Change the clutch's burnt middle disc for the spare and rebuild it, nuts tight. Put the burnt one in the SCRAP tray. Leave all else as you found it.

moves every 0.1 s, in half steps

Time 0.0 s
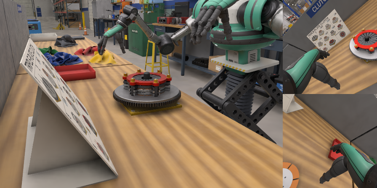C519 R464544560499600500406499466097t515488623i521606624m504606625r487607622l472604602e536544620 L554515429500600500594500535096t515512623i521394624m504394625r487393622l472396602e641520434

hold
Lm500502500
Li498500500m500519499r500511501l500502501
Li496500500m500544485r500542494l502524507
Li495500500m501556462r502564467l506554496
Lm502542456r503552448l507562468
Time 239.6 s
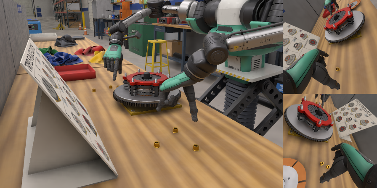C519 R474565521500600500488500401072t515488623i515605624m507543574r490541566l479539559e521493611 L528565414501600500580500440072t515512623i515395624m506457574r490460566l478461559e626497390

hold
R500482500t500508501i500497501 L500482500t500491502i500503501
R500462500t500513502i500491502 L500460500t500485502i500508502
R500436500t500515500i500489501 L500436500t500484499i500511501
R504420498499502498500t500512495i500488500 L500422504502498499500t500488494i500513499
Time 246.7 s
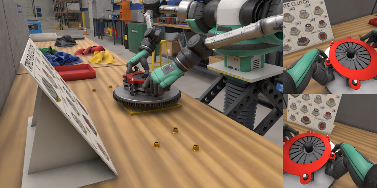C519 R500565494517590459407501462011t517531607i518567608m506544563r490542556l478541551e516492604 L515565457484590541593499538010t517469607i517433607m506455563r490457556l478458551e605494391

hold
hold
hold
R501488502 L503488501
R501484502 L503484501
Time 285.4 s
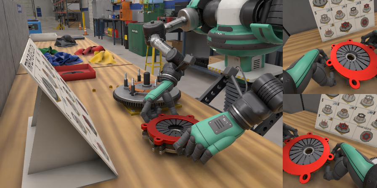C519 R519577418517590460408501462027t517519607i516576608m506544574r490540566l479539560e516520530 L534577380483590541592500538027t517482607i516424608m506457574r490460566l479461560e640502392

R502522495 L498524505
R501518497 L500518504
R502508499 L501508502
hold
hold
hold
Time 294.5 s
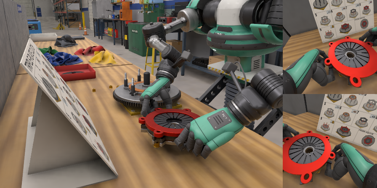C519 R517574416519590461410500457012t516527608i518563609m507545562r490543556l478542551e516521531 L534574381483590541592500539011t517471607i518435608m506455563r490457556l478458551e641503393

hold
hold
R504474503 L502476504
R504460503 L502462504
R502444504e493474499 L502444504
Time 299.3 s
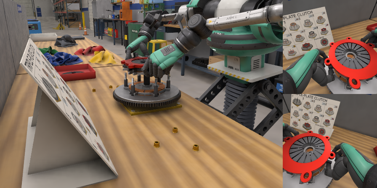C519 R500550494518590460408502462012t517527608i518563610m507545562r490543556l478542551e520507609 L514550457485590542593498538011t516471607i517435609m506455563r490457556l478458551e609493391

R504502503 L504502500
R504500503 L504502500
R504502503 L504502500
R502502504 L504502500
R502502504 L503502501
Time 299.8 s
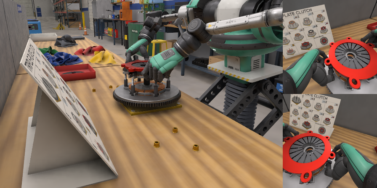C519 R500553494518590460408502462012t516527608i518563610m507545562r490543556l478542551e520508609 L514553457485590542593499538011t516471607i517435609m506455563r490457556l478458551e609494391

R502500504 L503502501
R504500503 L504502500
R504502503 L504502500
R504504503 L504502500
R502506504t502523485 L503506501
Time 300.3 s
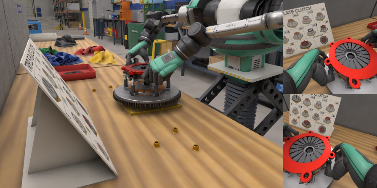C519 R500556494518590460408502462012t517527608i518563610m507545562r490543556l478542551e520509609 L514556457484590542593498538011t516471607i517435609m506455563r490457556l478458551e608495391

R502502504 L503504501
R502500504 L504502503
R503502505 L504502503
R502502504 L503502501
R502502504 L503502501t505477483
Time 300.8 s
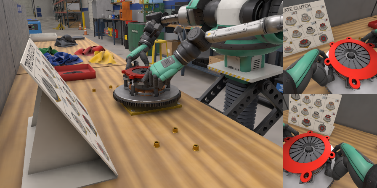C519 R500559494518590460408502462012t516527608i518563610m507545562r490543556l478542551e520510609 L514559457484590542593499538011t516471607i517435609m506455563r490457556l478458551e608497391

R502502504 L503502501
R503506505 L503504501
R503508505 L503508501499500498500
R503510505 L503510501
R503506505 L501506502
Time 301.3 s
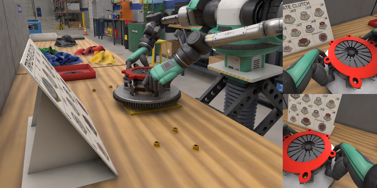C519 R500562494518590460408501462012t516528608i518563609m507545562r490543556l478542551e520512609 L514562457485590542593499537011t517471607i517435609m506455563r490457556l478458551e607498391

R503504505 L503504501
R503504505 L503504501
R503506505 L501504502
R503506505e500496500 L501504502
R503504505e500496500 L503504501
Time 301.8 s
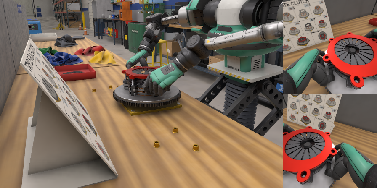C519 R500565494518590460408501462012t516528608i518563610m507545562r490543556l478542551e520512609 L514565457484590541593499538011t517471607i517435609m506455563r490457556l478458551e607499391

R503504505e501500497 L503504501
Re502502499
hold
hold
R502492504 L500492500
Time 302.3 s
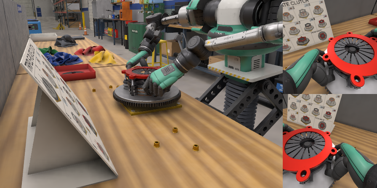C519 R500565494518590460408501462012t517528608i518564609m507545562r490543556l478542551e520512609 L514566457484590541593499537011t517471607i517435608m506455563r490457556l478458551e607499391

hold
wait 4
R503496505 L501496502
R503500505 L503498501
hold
hold
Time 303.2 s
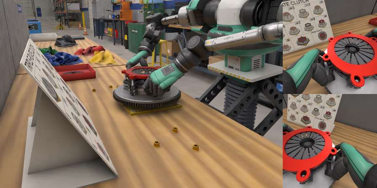C519 R500565494518590460408501462012t516528608i518564609m507545562r490543556l478542551e520512609 L514566457484590541593499537011t517471607i517435608m506455563r490457556l478458551e607499391

R504506503t501519490i504477486 L501504502t503480488i504520490
R504504503t500507497i501491496 L501502502t500493497i501508498
Rt500499500i500500501 Lt500501500i500500501
R502502504t500498500i500501500 L501500502t500502500i500499500
R502502504t500498500i500501500 L501500502t500502500i500499500
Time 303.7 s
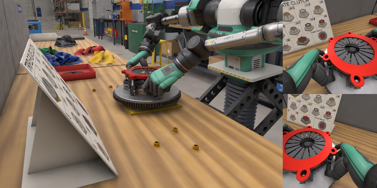C519 R500565494518590460408501462015t516526608i518566610m507545562r490543556l478542551e520513609 L515566457484590541593499538014t517473608i517433609m506455563r490457556l478458551e607499391

R502498504t500498499i500501499 L501496502t500502499i500499499
R502488504501500502500t499495499i499505498m500500502r500499501l500499501 L503488501498500501500t500506501i499496499m500501502r500501501l500501501
R500478504499500503500t499490500i498511497m500499506r500499502l500500503 L504478498499500503500t498510499i499490499m500501505r500503503
R500466504t500493499i498511497m500499508r500498506l501498505 L503466494t499508499i499491499m500502507r500502506l500501504
R499456507t500497499i499505499m500499507r500499504l500499503 L502456492t500504499i500496500m500501507l501503505
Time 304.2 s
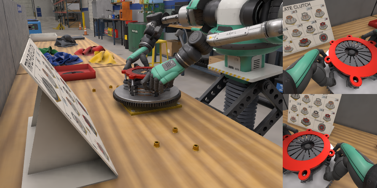C519 R500560495517590459408500462029t516517607i516577607m507544569r490541560l478540555e521511610 L515560456483590541593500538027t516482607i516423608m506457569r490460560l478459553e608498390

R498454508m499500506r500497504l501498504 L502452492t501500500m500500506r500500503l501502506
R496456509i500498501r500499505l501499504 L503456494r500500502l501501504
R497460506t500501500l501499503 L503460494i500501500r500500502
R497464506i500499500m500500501l500500502 L502464495m500500501r500500502l501500502
R498472505 L502472495r500500502
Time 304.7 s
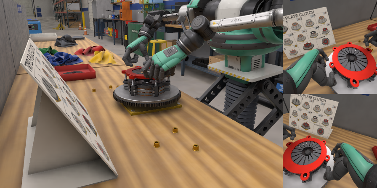C519 R499550497517590460407500462027t516518607i516576608m506544574r490540565l479539559e522507612 L516550454484590541593500538026t516482607i516424608m506456574r490460564l479461559e613495390

R499478503r500500501 L501478497r500500502e508488498
R498488501e501490502 L501488497e502490499
L500496500r500500501
R500496500
hold
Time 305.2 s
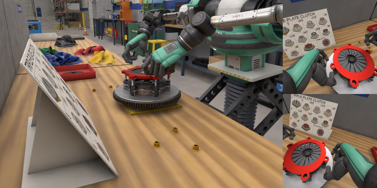C519 R499547498517590460408500462027t516519607i516576608m506544574r490540566l478539559e522505612 L516548454484590541593500538026t516482607i516425608m506456574r490460566l479461560e613493390

hold
hold
R498500501 L499500498
R497502499 L497500499
hold
L500500500
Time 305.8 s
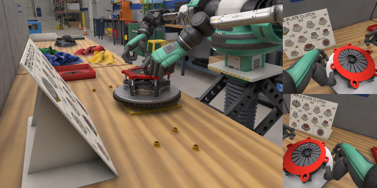C519 R498548497517590460408500462027t516519607i516576608m506544574r490540566l478539559e522506612 L515548454484590541593500538026t516482607i516425608m506456574r490460566l479461560e613493390

hold
R500498500
R500500496t500499500i500501500 L499502503t500501500i500499500
R502504487500498500500 L496506509500498500500
R505508484 L496512514500496500500
R503514485500498500500 L497516511
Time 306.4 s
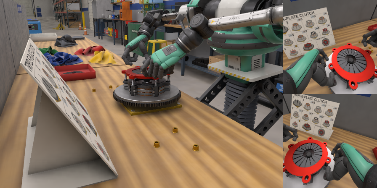C519 R499549495517590460408500461028t516518607i516577608m506544574r490540566l478539559e521506610 L515550456483590541592500539027t516482607i516424608m506456574r490460566l479461560e611494390

R503518489 L498518505
R502518495 L499518503
R502514499 L501512502
hold
hold
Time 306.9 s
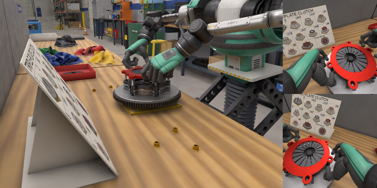C519 R499552494517590460408500460028t516518607i516577608m506544574r490540566l478539559e520508609 L515553456483590541592500539027t516482607i516424608m506456574r490460566l479461560e610495390

L502500499
hold
Rt501505500i501495500 L500500500t500494500i500505500
hold
Ri501495500 Li500505500
Ri500495500 Li501505500
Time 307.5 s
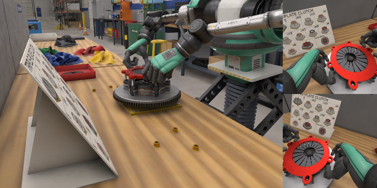C519 R499552494517590460408500461021t517522607i517572608m506544574r490540566l478539559e520508609 L515553456483590541592500539020t516477607i517428608m506456574r490460566l479461560e610495390

Rt500501500i500495500 Li501505500
Ri500495500 Li501505500
Rt499496500i500495500 Lt501497500i501505500
Ri501495500 Li500505500
Rt500498500i500499500 Lt501496499i500500499
